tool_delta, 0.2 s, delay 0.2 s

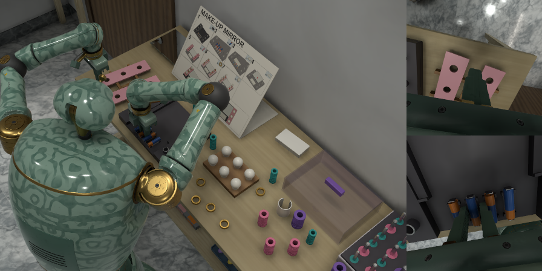R -206 1412 1105, 0 100 0, 62 0 -78, 20. L -381 1332 1292, -1 100 0, -62 0 79, 0. Base. Camera 1438, 0 79 61, 100 0 0

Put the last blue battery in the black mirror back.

R501500479500500500499 L500500500500500500501 B500500500
